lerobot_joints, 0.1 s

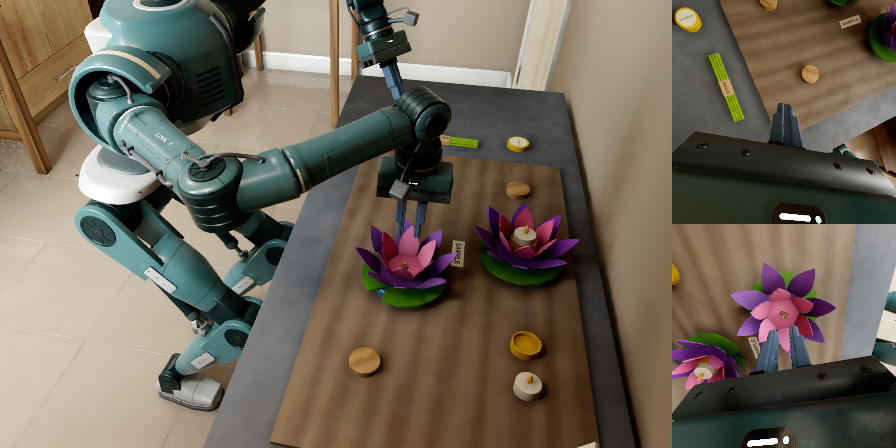R joints 91 42 -80 80 -91 101 124, 537 -254 873, -1 0 -100, -100 -7 1, 16. L joints 127 54 -121 123 -89 50 36, 460 150 900, 42 -32 -85, -55 -83 4, 0. Torso joints 244. Base. Camera 581 -957 1472, -17 74 -65, 97 22 -1
{"right_j1.pos": 91.1, "right_j2.pos": 41.5, "right_j3.pos": -80.2, "right_j4.pos": 79.5, "right_j5.pos": -90.7, "right_j6.pos": 101.2, "right_j7.pos": 124.0, "right_grip.pos": 15, "left_j1.pos": 126.7, "left_j2.pos": 53.5, "left_j3.pos": -121.1, "left_j4.pos": 122.7, "left_j5.pos": -88.6, "left_j6.pos": 50.3, "left_j7.pos": 35.8, "left_grip.pos": 0, "t1.pos": 243.8, "forward.pos": 0.0, "left.pos": 0.0, "turn_left.pos": 0.0}

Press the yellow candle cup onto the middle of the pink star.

{"right_j1.pos": 91.0, "right_j2.pos": 41.5, "right_j3.pos": -80.2, "right_j4.pos": 79.5, "right_j5.pos": -90.7, "right_j6.pos": 101.1, "right_j7.pos": 124.0, "right_grip.pos": 15, "left_j1.pos": 131.3, "left_j2.pos": 57.6, "left_j3.pos": -124.6, "left_j4.pos": 125.7, "left_j5.pos": -91.6, "left_j6.pos": 54.9, "left_j7.pos": 41.2, "left_grip.pos": 0, "t1.pos": 244.4, "forward.pos": 0.1, "left.pos": -0.1, "turn_left.pos": 0.0}
